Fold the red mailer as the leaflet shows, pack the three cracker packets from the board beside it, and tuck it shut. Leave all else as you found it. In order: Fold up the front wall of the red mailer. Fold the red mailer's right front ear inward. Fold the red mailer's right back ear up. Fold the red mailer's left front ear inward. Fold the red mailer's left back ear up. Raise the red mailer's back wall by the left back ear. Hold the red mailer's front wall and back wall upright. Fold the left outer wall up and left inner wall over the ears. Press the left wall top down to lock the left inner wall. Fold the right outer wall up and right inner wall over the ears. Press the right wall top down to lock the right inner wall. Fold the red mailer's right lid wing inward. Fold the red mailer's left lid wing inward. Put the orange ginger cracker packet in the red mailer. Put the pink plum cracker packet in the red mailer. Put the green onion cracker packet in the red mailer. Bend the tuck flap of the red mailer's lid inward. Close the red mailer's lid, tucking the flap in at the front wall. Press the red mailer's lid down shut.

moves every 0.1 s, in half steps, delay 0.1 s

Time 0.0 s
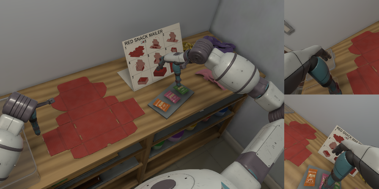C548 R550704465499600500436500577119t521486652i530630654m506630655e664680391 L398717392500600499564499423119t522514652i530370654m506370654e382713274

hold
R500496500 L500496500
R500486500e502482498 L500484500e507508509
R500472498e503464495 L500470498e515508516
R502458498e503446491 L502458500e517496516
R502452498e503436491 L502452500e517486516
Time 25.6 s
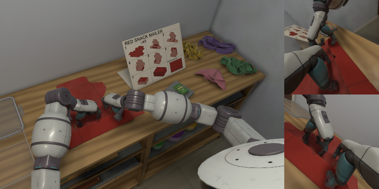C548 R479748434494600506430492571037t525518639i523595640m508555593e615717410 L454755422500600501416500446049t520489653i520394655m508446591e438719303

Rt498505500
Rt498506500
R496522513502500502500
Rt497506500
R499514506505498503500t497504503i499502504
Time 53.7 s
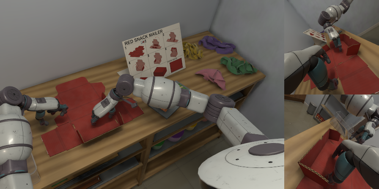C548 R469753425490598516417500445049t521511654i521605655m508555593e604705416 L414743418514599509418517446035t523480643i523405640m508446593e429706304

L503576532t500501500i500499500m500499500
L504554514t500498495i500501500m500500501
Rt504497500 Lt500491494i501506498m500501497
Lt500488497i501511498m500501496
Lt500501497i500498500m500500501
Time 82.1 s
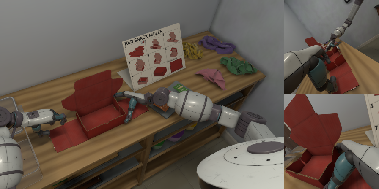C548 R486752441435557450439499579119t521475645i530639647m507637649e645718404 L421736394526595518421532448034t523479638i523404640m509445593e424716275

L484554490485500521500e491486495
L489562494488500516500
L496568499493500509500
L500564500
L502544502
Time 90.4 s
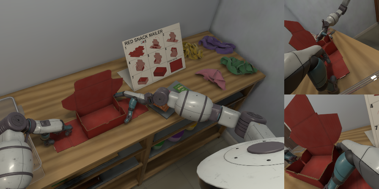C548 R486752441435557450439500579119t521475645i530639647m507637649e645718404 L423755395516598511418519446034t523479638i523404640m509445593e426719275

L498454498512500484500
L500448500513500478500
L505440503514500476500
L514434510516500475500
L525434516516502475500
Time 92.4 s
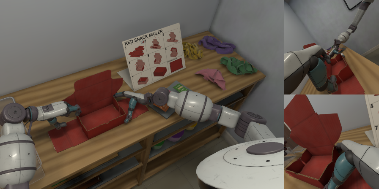C548 R486752441435557450439500579119t521475645i530639647m507637649e645718404 L432733401536590524424543451034t523479638i523404640m509445593e427720278

L428502452490500516500
Rt499506501m498500500 L451490469494500511500
hold
hold
hold
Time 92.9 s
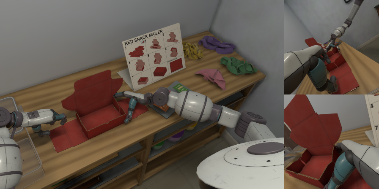C548 R486752440435557450439500579119t521475645i530640647m507638649e645718404 L422734395529594519421535449034t523479638i523404640m509445593e423715275

Rt499506502m498498501 L500500500
hold
hold
L500500500
hold
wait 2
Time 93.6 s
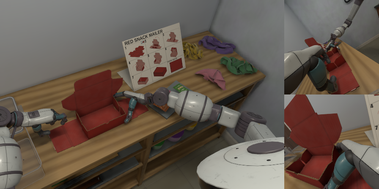C548 R486752441435557450439500579119t521475645i530639647m507637649e645718404 L422733395529594519421534449034t523479638i523404640m509445593e423715275

Rt499506502i499488505m498500500 L491520493493500509500
L482540489487500520500
L480554489485500523500
Rt500506501i500488504 L487560494488500516500
Rt500505501 L494568499493500509500
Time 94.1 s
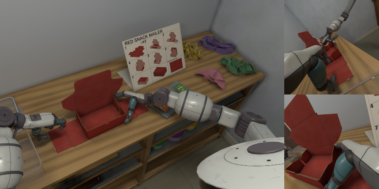C548 R486752441435557450439500579119t521474645i530640647m507637649e645718404 L418744392516598511418519447034t523479638i523404640m509445593e422714274

Ri500489504 L500566502
Rt499505501i499488504 L502544502
Rt499506502i499487505m498499500
hold
Rt499507502
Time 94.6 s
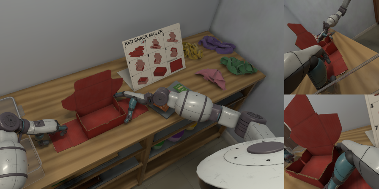C548 R486752441435557450439500579119t521475645i530640647m507637649e645718404 L418753392514598510417518446034t523479638i523404640m509445593e424717274

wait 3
L500500502
hold
Rt499506502
hold
hold
Le489486494
Le478468487
L498500500e471456484
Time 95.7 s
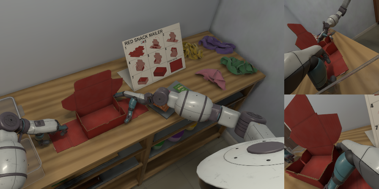C548 R486752441435557450439500579119t521474645i530639647m507637649e645718404 L418753392514598510417517446034t523479638i523404640m509445593e422714273

Le472452486
Le472452488
Le474452490
Le476454491
Le479452493
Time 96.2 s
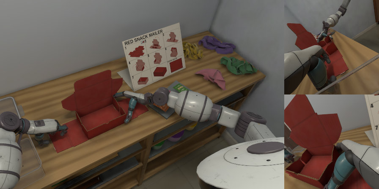C548 R486752441435557450439500579119t521474645i530639648m507637649e645718404 L418753392514599510417517446034t523479638i523404640m509445593e415702270

Le479454495
L500500502e481454497
Le488464498
hold
hold
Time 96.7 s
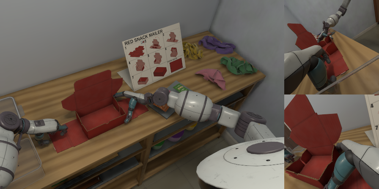C548 R486752441435557450439500579119t521474645i530639648m507637649e645718404 L418753392514598510417517446034t523479638i523404640m509445593e411692270

hold
L509502482
Ri500488504 L517506467
L512508460
L501504467
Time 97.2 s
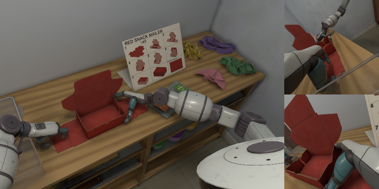C548 R486752441435557450439500579119t521474645i530638648m507637649e645718404 L421754386514598510417517446034t523479638i523404640m509445593e411692263

L490502475
L483502482
L479502485
L480502489t500501501
L493502507
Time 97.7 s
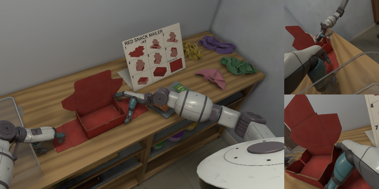C548 R486752441435557450439500579119t521474645i531638648m507637649e645718404 L417754382514598510417518446034t523479638i523404640m509445593e410692259

L506502527e500498528
L514504549
L511504557
L506504540
hold
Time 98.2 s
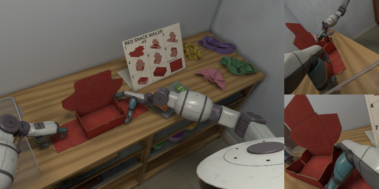C548 R486752441435557450439500579119t521474645i531638648m507637649e645718404 L419755392515598510417518446035t523480639i523404640m509445593e412693269

L500500500500500500500
hold
L500502502
L500510502
L502518502
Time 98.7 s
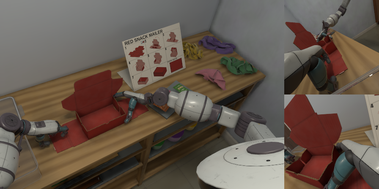C548 R486752441435557450439500579119t521474645i531638648m507637649e645718404 L419755392515598510417518446035t523480639i523404640m509445593e412693270

L502522502
L502520502
L502512502
hold
hold
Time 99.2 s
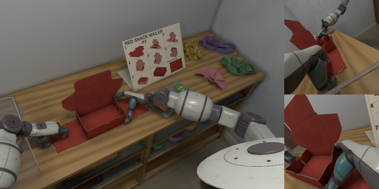C548 R486752440435557450439500579119t521474645i531638648m507638649e645718404 L419758392514599510417517446034t523480638i523404640m509445593e412695270

L505508503
L509506507
L513504508
L514506510
L514506510
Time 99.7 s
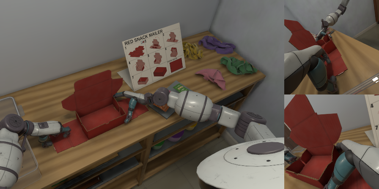C548 R486752440435557450439500579119t521474645i531638648m507638649e645718404 L421758394514599509417517446034t523480639i523404640m509445593e413695271

L514506510
Lt500499500
hold
hold
L504492501503500495500t500497500e498496498
L502478500505500491500e497494492
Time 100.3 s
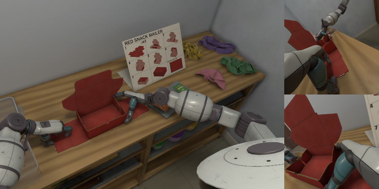C548 R487752441435557450439500579119t520474645i530639647m507637649e645718404 L423758395514599509417517446036t523481639i523404640m509445593e412695271

L500462500508500487500e496496490
L500454500511500482500t500496499e498502488
L502444502515500477500e500506488
L507438505516500475500t500496498e502508490
L514432510518500473500e503510493
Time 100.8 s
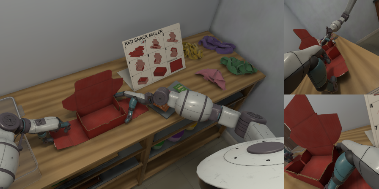C548 R486752441435557450438500579119t520474645i530638648m507637649e645718404 L423746395528594518421533449034t523480639i523404640m509445593e412695268

Rt501507502 L523432517516502473500e504510499
L536436525515502477500
L550438535511500482500t500499500
Ri499488505m498498501 L561452541508500487500
L568468546t500500501e508506525
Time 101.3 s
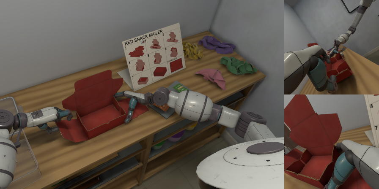C548 R486752441435557450439500579119t521475645i530639647m507637649e645718404 L433729401545585529429553454032t523478638i523404640m509445593e413697270

L574486547503500495500t500500501e509506531
L574492549t500501501e509508533
L570496546e511510535
Rt501506501i499487504m499500500 L557496540500500500500e509506531
L507504505497500505500t501500500e499496506
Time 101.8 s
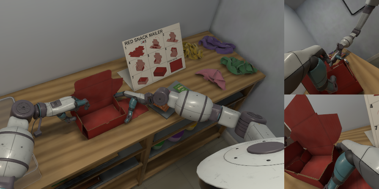C548 R486752441435557450439499579119t521475645i530640647m506637649e645718404 L451725413547583530430556455034t523479639i523404640m509445593e416699279

L453518471495500509500t501500500e490488477
Rt499506502i500487505m498499501 L424528451494500511500e486484464
Rt499507502i500486505m498498501 L423538449492500511500e487484466
Rt499508502i500485505 L430548454490500514500e489488471
L430544456490500516500e490486475
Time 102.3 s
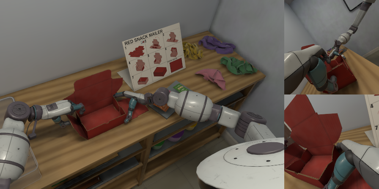C548 R486752441435557450439499579119t522475645i530639647m507637649e645718404 L436733403538589525425546452034t524480639i523404640m509445593e413695272

Rt499507502i499486505 L428524454488500516500e488476477
L428502454488500516500e486468476
L453492469t499500500
L484498488497500505500
hold
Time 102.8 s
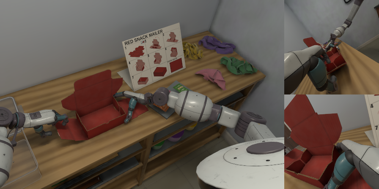C548 R486752441435557450439499579119t521475645i530639647m507637649e645718404 L422735394529594519421535449034t523479639i523404640m509445593e410691267

hold
hold
hold
Lt500501501i500499502m500500501
Lt501507507i500491509m499499514
Lt503518513i503479514m498486539
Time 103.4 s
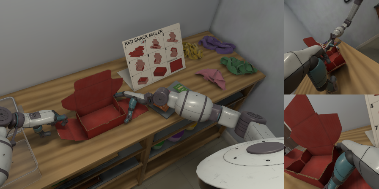C548 R486752441435557450439499579119t521475645i530639647m507637649e645718404 L423735394529594519421534449037t523481641i523401644m508446596e410690267

Lt499527512i504471510m497450556
Lt496526506i506477504m498434547
Lt501517501i505488500m499445523
Lt499507500m500471504
Lt500503499m500484499
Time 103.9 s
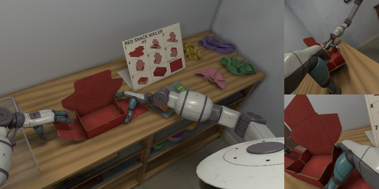C548 R486752441435557450439499579119t521475645i530639647m507637649e645718404 L423735395529594519421534449116t523512652i529370654m506381655e410690267

Li500499500
hold
Lt499496501i500501500m500501500
L495500497500500502500t500492502i500505501m500505500
L491498493499500504500t500489502i500508501m500509500
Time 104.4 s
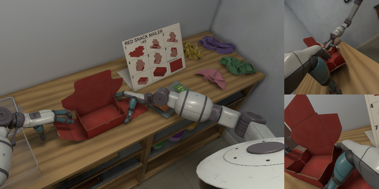C548 R486752441435557450439499579119t521475645i530639647m507637649e645718404 L423735394529594519421534449119t521513652i530372654m505371654e410690267

L487496492499500504500t500488501i500509500m500510500
L487496492499500506500t500491500i500510500m500511500
Rt499506502i500487505 L484498490499500506500i500510500m500511500
L484496490499500506500t500497499i500511500m500511500
L484496490499500506500t500495500i500511500m500511500
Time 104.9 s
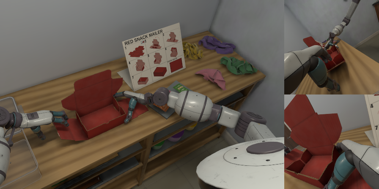C548 R486752441435557450439499579119t521475645i530639647m507637649e645718404 L419735392524595518419530449091t522498654i530387655m506387654e409688265

L487496492499500506500t500492500i500511500m500511500
L487496492499500506500t500490500i500511500m500512500
Ri500488504m498499500 L487496492499500506500t500489500i500511500m500512500
L487496492499500506500t500490500i500510500m500511500
L486496490499500506500t500490500i500505500m500505500
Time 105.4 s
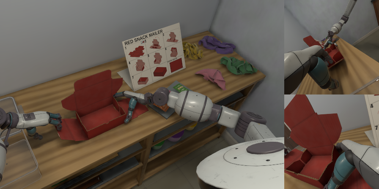C548 R486752441435557450439500579119t521474645i531638648m507637649e645718404 L415733390519597517418525449061t522486653i530404655m506405654e409687263

Ri499489504 L486496490499500506500t500490500i500504500m500503500
L486496490499500506500t500498500i500504500m500502500
L487498492499500506500t500489498i500510498m500506499
L485498492499500506500t500499500i501500500m500501500
L487502492t500497500i501500500
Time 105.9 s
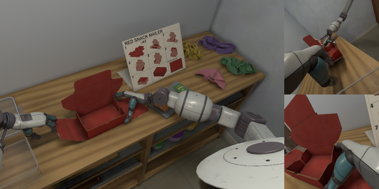C548 R486752441435557450439500579119t521474645i530638647m507637649e645718404 L411732387512598517417519448039t522473653i530415654m506412654e408685261

L491506493501500504500t500502501i500495501m500497501e498492490
L495512497
L498512500m500499500
L500516502
L502514502502500498500
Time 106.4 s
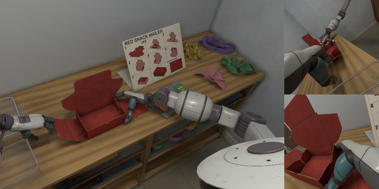C548 R486752441435557450439500579119t521474645i530638647m507637649e645718404 L410735386511598517416518448044t521475653i530410655m506409655e408684260

L502516502
L502516502
L503514504
L505514503502500498500
L507518505503500493500
